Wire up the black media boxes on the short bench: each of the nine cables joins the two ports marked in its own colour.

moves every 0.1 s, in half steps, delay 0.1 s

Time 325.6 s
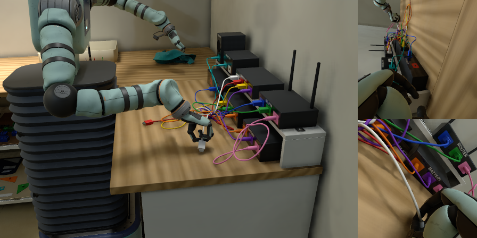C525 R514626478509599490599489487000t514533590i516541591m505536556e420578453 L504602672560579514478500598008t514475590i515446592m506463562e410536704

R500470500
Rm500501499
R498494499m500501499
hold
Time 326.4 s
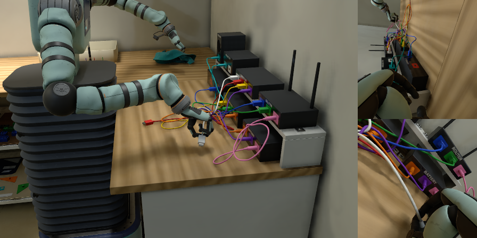C525 R514624478509599490599490487000t514533590i516541591m505538553e420577452 L504602672560579514478500598008t514475590i515446592m506463562e410536704

R499536502
R497524501
R498510499
Rt501508496i501494496
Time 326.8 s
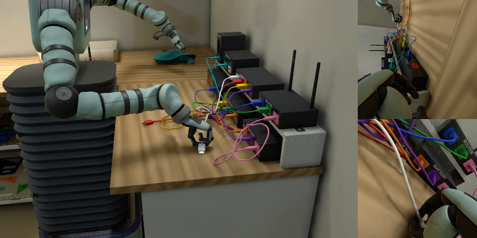C525 R514631478509599490599490487000t514533590i516541591m505538553e420580455 L504602672560579514478500598008t514475590i515446592m506463562e410536704

Rt502509495i502493495
Rt502511494i502492494
Rt502512493i502491493
Ri502490493
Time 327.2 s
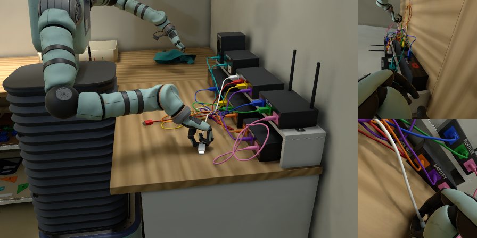C525 R515631478509599490599490487000t514533590i516541591m505538553e420580455 L504602672560579514478500598008t514475590i515446592m506463562e410536704

Rt501508496i501495496m500500502
Rt500497499i499507499m500499503
Rt500488501i499516501m500500506
Rt500486501i498517501m500498507
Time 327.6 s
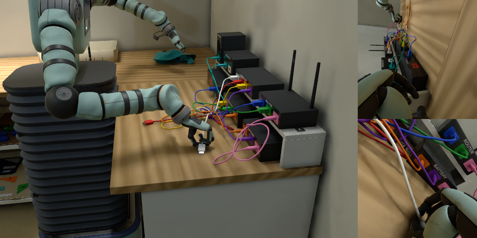C525 R515631478509599490599490487000t514532589i517544590m505537555e420580455 L504602672560579514478500598008t514475590i515446592m506463562e410536704

Rt500490501i498511501m500499506
Rm500500504
Rt500499500i499500500
hold
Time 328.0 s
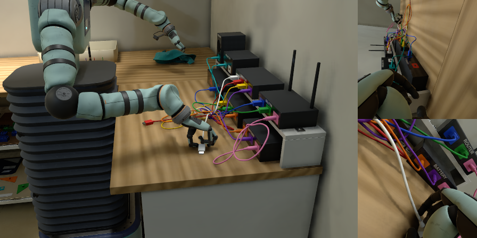C525 R515631478509599490599490487014t514521591i514558591m505537562e420580455 L504602672560579514478500598008t514475590i515446592m506463562e410536704

hold
R497490498
R497484498
hold
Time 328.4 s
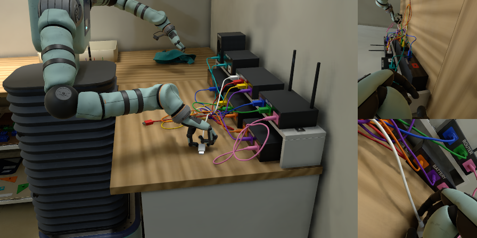C525 R514630478509599490599489487014t514521590i514558591m505537562e420580455 L504602672560579514478500598008t514475590i515446592m506463562e410536704

hold
hold
Rt500505500i500495500
R498496499
Ri500495500
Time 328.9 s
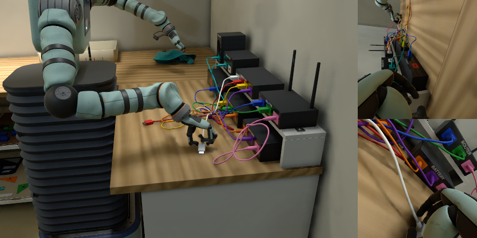C525 R514629478509599490599489487011t514523591i514555592m505537562e420580454 L504602672560579514478500598008t514475590i515446592m506463562e410536704

Ri500495500
Rt500502500i500495500
Rt500502500i500495500
Rt500503500i500495500
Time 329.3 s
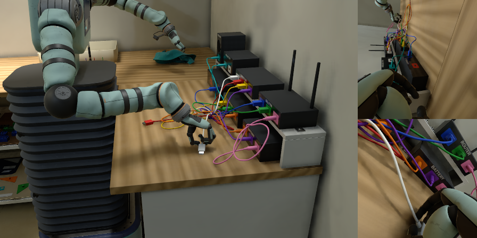C525 R514629478509599490599489487005t514526591i515550592m505537562e420580454 L504602672560579514478500598008t514475590i515446592m506463562e410536704

Rt500503500i500495500
Rt500503500i501495500
Rt500504500
Rt500500499i500499499
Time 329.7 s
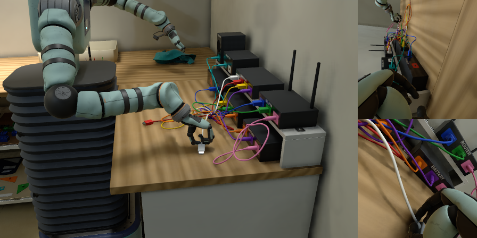C525 R514629478509599490599489487000t514529591i516544592m505537562e420580454 L504602672560579514478500598008t514475590i515446592m506463562e410536704

Rt501505497i501494496m500500499
Rt501510494i502490493m500500497
Rt502513493i503488492
R497496501m500500497
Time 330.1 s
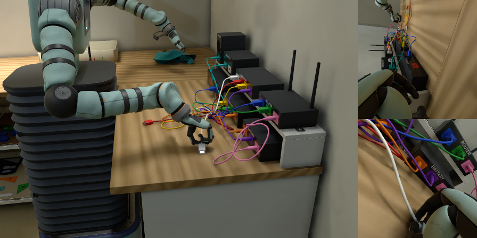C525 R514629478509599490599490487000t515530590i516543591m505537560e420580454 L504602672560579514478500598008t514475590i515446592m506463562e410536704

R497492501m500500497
R498484499
R498478499m500500497
R498472499
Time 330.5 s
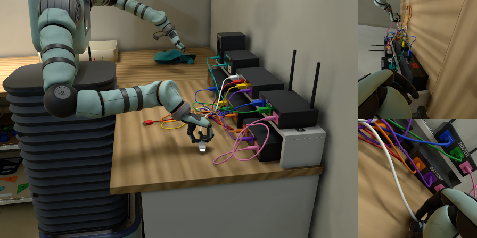C525 R514627478509599490599490487000t515531589i516543591m505537557e420579454 L504602672560579514478500598008t514475590i515446592m506463562e410536704

R498466499m500500498
R498472499m500500498
R497486501m500500498
hold
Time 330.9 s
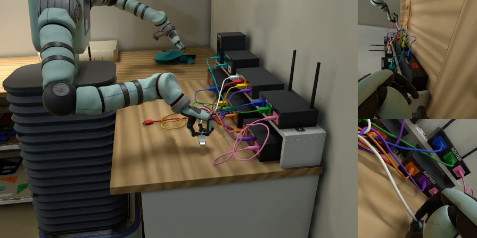C525 R514622478509599490599489487000t515531589i516543591m506537554e420577452 L504602672560579514478500598008t514475590i515446592m506463562e410536704

Rm500501498
Rm500501499
R498478499
R498446499
R501418503e515464476
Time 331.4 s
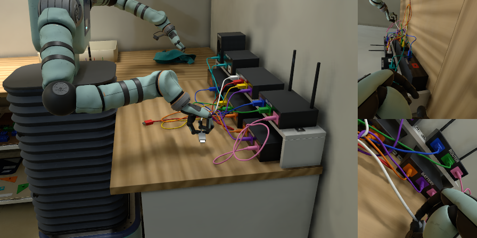C525 R514619478509599490599490487000t515531589i516543591m506538553e420576452 L504602672560579514478500598008t514475590i515446592m506463562e410536704

R500398507500496500500
R500402529497484501500t502513494i503488492
R503426566493464503500
R504456593492448502500
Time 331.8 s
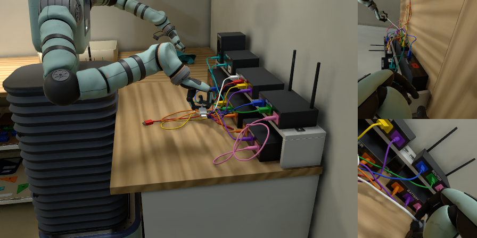C525 R514599483510599489599489496000t515531589i516543591m506538553e425567447 L504602672560579514478500598008t514475590i515446592m506463562e410536704

R507480604490440501500
R506494609490436501500
R505498610491436499500
R504498612492436497500
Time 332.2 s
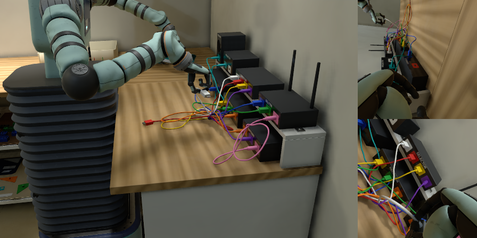C525 R516595506515598486591492540000t515531589i516543591m506538553e435565449 L504602672560579514478500598008t514475590i515446592m506463562e410536704

R504498612493436496500
R506498613492436495500e560518548
R506498613493436493500e561518553
R504498612494436494500e560512555
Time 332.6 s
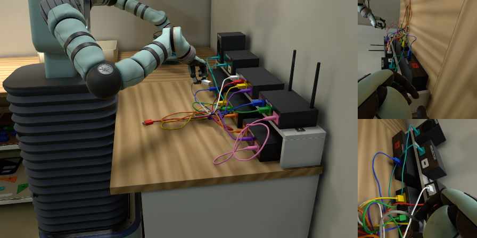C525 R517595530524596488562494578000t515531589i516543591m506538553e448568457 L504602672560579514478500597008t514475590i515446592m506463562e410536704

R504498609495436492500
R504496609497436491500
R502496611497438491500
R502496611498438489500
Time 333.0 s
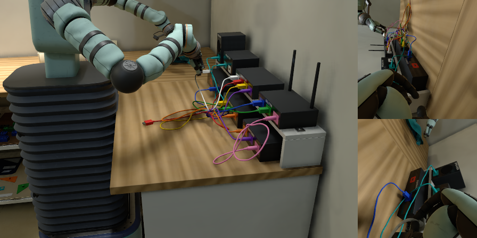C525 R518595555534594498518496598000t515532589i516543591m506538553e461569470 L504602672560579514478500598008t514475590i515446592m506463562e410536704

R504496609500436488500e550502585
R511498602500442488500e544502590
R526506593500456488500
R545512560501482491500
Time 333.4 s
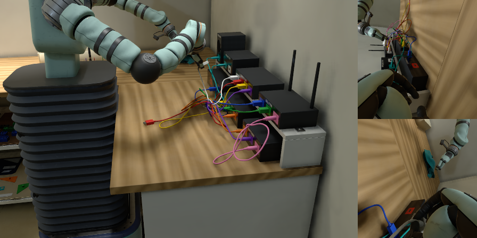C525 R521596579539591514473497596000t515531589i516543591m506538553e472569489 L504602672560579514478500598008t514475590i515446592m506463562e410536704

R561518506500518496500
R562518478501532498500
R552512481501522498500
R536504492
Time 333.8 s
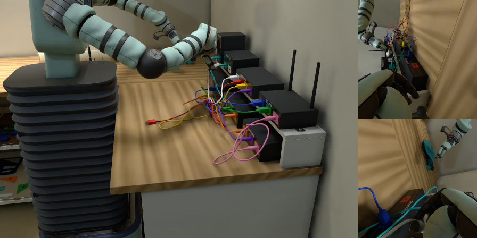C525 R533600582541590511481497598000t515532589i516543591m506538553e475568499 L504602672560579514478500598008t514475590i515446592m506463562e410536704

R515500495
hold
Rt501509496i502491494
Rt500505498i501494497
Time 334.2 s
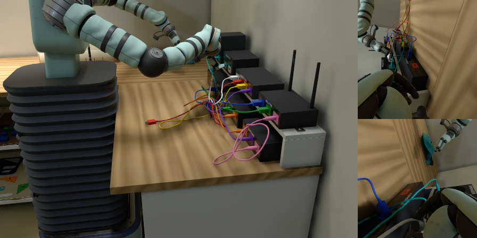C525 R537601581542590510483497599000t515532589i516543591m506538553e476568501 L504602672560579514478500598008t514475590i515446592m506463562e410536704

R499496497
hold
R498496499499504502500
R499496497498510506500
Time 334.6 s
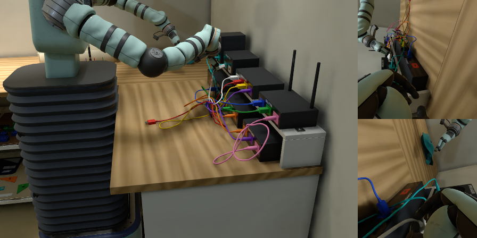C525 R537601581542590509484498599000t514531589i516543592m506538553e476568501 L504602672560579514478500598008t514475590i515446592m506463562e410536704

R501498498499516513500
R501498498497522519500
R501498498497526524500
R501498498500530526500
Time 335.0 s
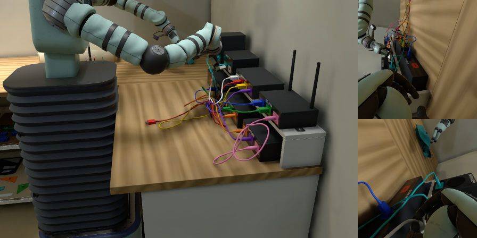C525 R537601581532595502498499600000t514531589i516543592m506538553e477566502 L504602672560579514478500598008t514475590i515446592m506463562e410536704

R501498498500528522500
R499496497501520517500
R499496497501514513500
R499498497502510508500
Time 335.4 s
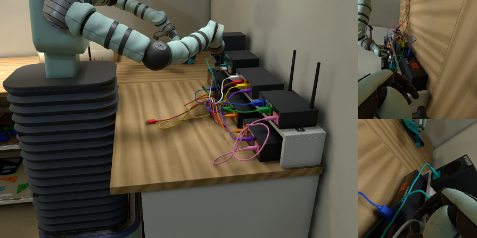C525 R537601581517599498516500599000t514531589i516543592m506538553e479564505 L504602672560579514478500598008t514475590i515446592m506463562e410536704

R499498497501508506500
hold
hold
R498496499504504500500
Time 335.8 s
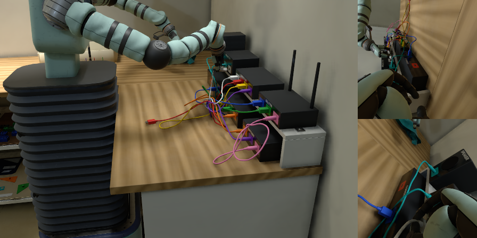C525 R537602580513599497520500598000t514531589i516543592m506538553e479563505 L504602672560579514478500598008t514475590i515446592m506463562e410536704

R498496499511510502500
R499498497518516505500
R499498497523518505500
R499498497519516503500
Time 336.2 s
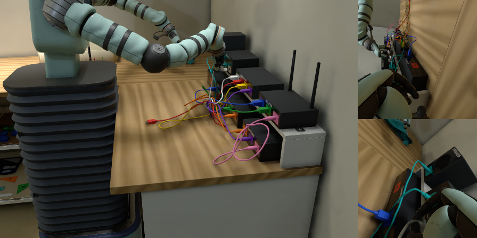C525 R537602581511599506529491595000t514531589i516543592m506538553e478565504 L504602672560579514478500598008t514475590i515446592m506463562e410536704

R501496498516514501500
R498498499513510501500
R498498499509508501500
R498498499504504500500t502507498i502493496
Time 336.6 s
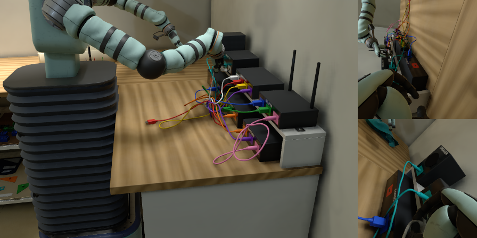C525 R538602581510598517538481590000t514531589i516543592m506538553e475569501 L504602672560579514478500598008t514475590i515446592m506463562e410536704

hold
Rt502508497i502492495
Rt502510495i502491493
R497496501501500498500t503512494i503489492
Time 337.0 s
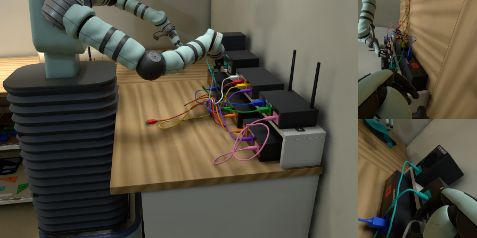C525 R538602581510598518539480590000t514531590i516542592m506538553e474570500 L504602672560579514478500598008t514475590i515446592m506463562e410536704

R497496501508496495500t503513494i503488491
R496496500516492494500t503513494i503487491
R496496500519488493500
R494496501522488492500
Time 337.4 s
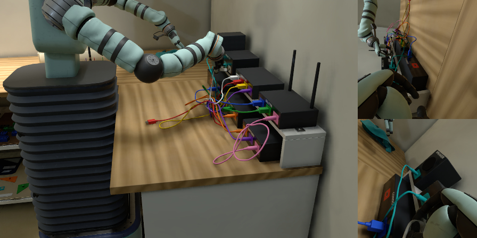C525 R537602581512596526534471590000t514532589i516542591m506538553e473572499 L504602672560579514478500598008t514475590i515446592m506463562e410536704

R496496500519490493500
R498496499513494494500
Rt502511495i503489492
Rt502510495i502490493
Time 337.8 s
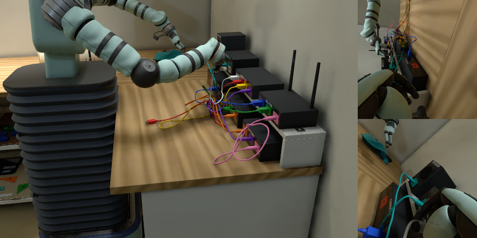C525 R537601582514591538527460587000t514531589i516542591m506538553e470576499 L504602672560579514478500598008t514475590i515446592m506463562e410536704

Rt501506498i501494496
hold
R497498498501500498500
R497498501503500499500
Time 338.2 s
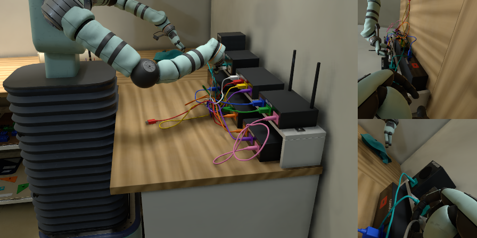C525 R537601582514591538527459587000t514531589i519542592m506538553e470576499 L504602672560579514478500598008t514475590i515446592m506463562e410536704

R499500502
R502500501503500499500
hold
R503496499
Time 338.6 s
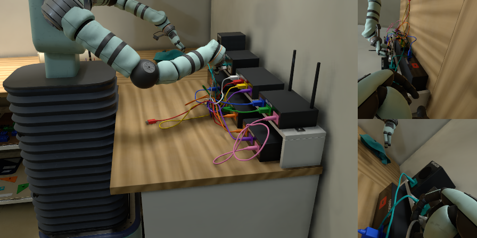C525 R538602583515591540527458587000t514532589i519542591m506538553e470576500 L504602672560579514478500598008t514475590i515446592m506463562e410536704

R504496500
R507496500
R508498498
R508496498
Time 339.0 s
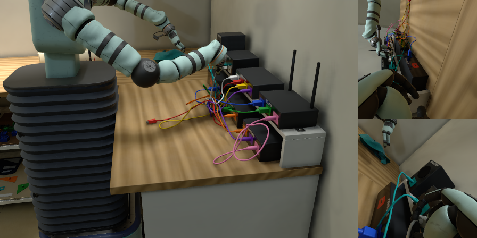C525 R539602583514591540527458587000t514532589i519541591m506538553e470576501 L504602672560579514478500598008t514475590i515446592m506463562e410536704

R513496499t502508497i498493495
Rt502509496i498492494
Rt502511495i499491493
Rt503512494i501489492
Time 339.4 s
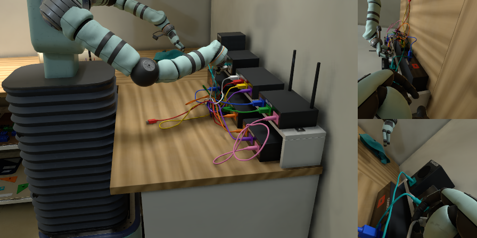C525 R539602583515590540526457587000t514531589i518541591m506538552e470576502 L503601672560579514478500598008t514475590i515446592m506463562e410536704

Rt503514493i501489491
Rt504515493i502489491
hold
hold
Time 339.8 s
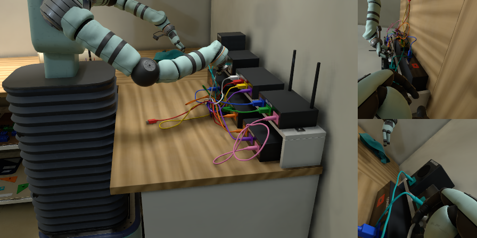C525 R540602582515590540526457587000t512530590i517538590m506538552e470576502 L504602672560579514478500598008t514475590i515446592m506463562e410537704

R497494501t504516492
R491494499
R487496499
R485496497
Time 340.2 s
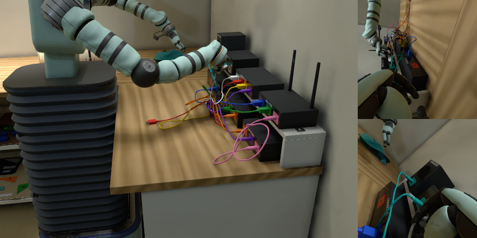C525 R539602583515590540527457586000t512531590i517538590m506538553e470576501 L504602672560579514478500598008t514475590i515446592m506463562e410536704

R489496495
Rt505511496i502493495
hold
hold
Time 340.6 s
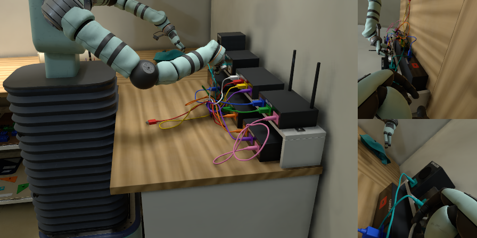C525 R537602582515591540527458586000t511532590i517539590m506538553e469577499 L504602672560579514478500598008t514475590i515446592m506463562e410536704

R468500491493488500500i502492494
R433504483484474499500
R412514474479464496500t506512495
R401530470477458495500t506513494i502490493
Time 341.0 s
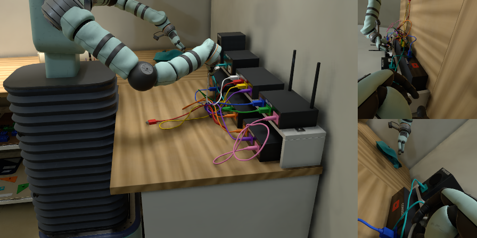C525 R528603580511593534515464592000t510532590i517539591m506538553e468577496 L504602672560579514478500598008t514475590i515446592m506463562e410536704

R402548468478454493500t506514493i503489492
R410564470479454491500t506515492i503489491
R417572473482458491500
R425572476485462493500
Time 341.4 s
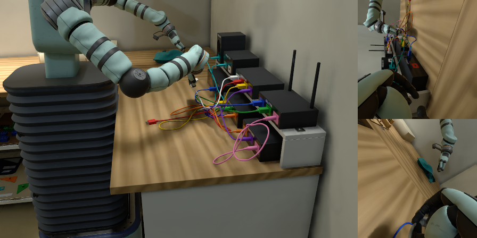C525 R508615573509597522482480596000t511533590i517539591m506538553e463579488 L504602672560579514478500598008t514475590i515446592m506463562e410536704

R446562484491474496500
R470550491497488498500
R484538495498496499500t506513493i503490492
R491526496t505511495i502492494
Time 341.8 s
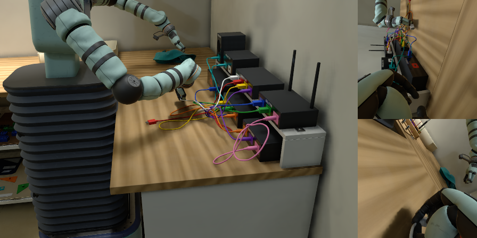C525 R498629570509598518466486593000t511533590i517539591m506538553e458584486 L504602672560579514478500598008t514475590i515446592m506463562e410536704

R494512498
hold
R498498499
hold
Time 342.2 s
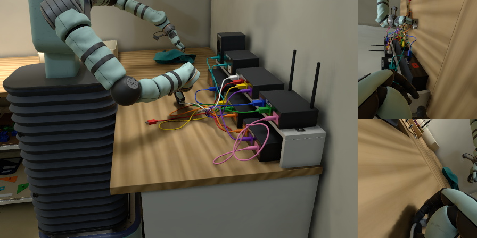C525 R497631569509598518466486593000t510533590i517539591m506538553e456585486 L504602672560579514478500598008t514475590i515446592m506463562e410536704

hold
Rt505504498i501499497m500500502
Rt503493501i498513501m500499506
Rt503485502i497522501
Rt503483502i496523502
Rt502486501i497515500m500500505
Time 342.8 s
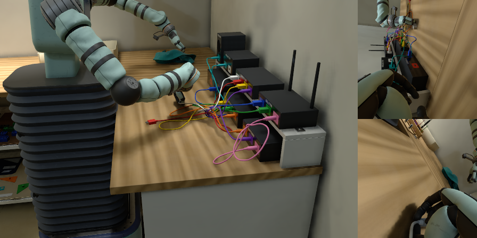C525 R497631569509598518466486593004t512527591i516550591m506537557e456585486 L504602672560579514478500598008t514475590i515446592m506463562e410536704

Ri499505500
Rt501494499m500499503
Ri500499500m499500502
Ri500499500
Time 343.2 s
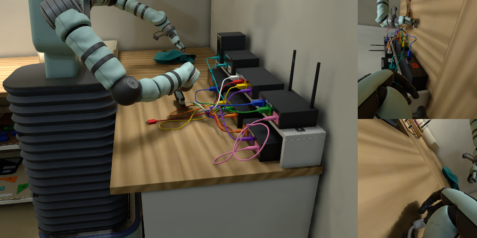C525 R497631570509598518466486593023t514515591i513564592m506537561e456585486 L504602672560579514478500598008t514475590i515446592m506463562e410536704

Rt500501500m500500502
Rt500503500m500500502
hold
Rt499502500m500500502
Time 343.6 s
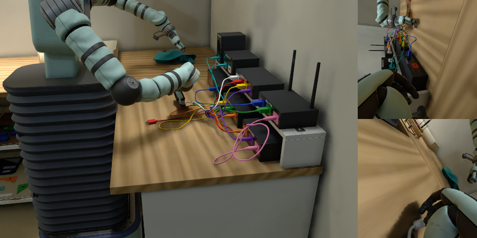C525 R497631569509598518466486593023t514514590i513563592m505537562e456585486 L504602672560579514478500598008t514475590i515446592m506463562e410536704

R498498499
R498488499
R498478499500494500500m500500502
R494468501500468500500m500500501
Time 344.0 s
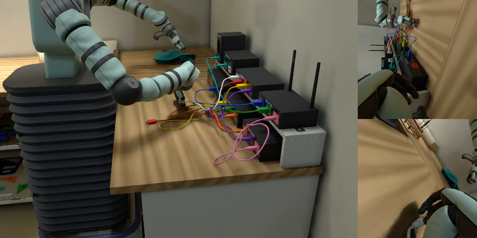C525 R497630570509598518466486593021t513516590i513563592m505536563e457585486 L504602672560579514478500598008t514475590i515446592m506463562e410536704

R491464503500440500500m500500499
R491464503499428502500
R493468503499430502500
R496480502500454500500
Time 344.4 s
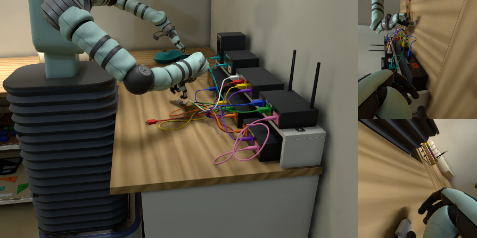C525 R496623570500598519430486570021t513516590i513563592m505536563e466578491 L504602672560579514478500598008t514475590i515446592m506463562e410536704

hold
hold
hold
R498464496t500502500i500498500
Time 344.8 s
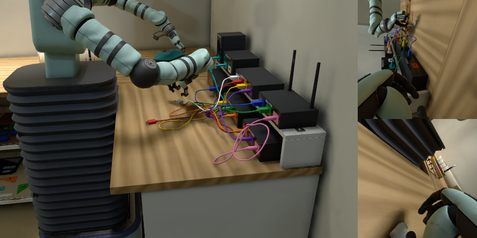C525 R495621571498598519421486560021t513516590i513563592m505536563e470575496 L504602672560579514478500598008t514475590i515446592m506463562e410536704

R498428499t501503500i501496499m500500499
R498404499t500502500i500498500m500500499
R498392499t501504500i501496499
R497398498t500500501i500501500m500500501
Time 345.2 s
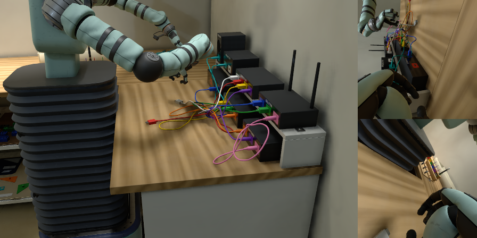C525 R495605571498598519421487560017t514518590i514560591m505536562e473569493 L504602672560579514478500598008t514475590i515446592m506463562e410536704

R498416496t500499500m500500501
R499450497
R498482499
hold
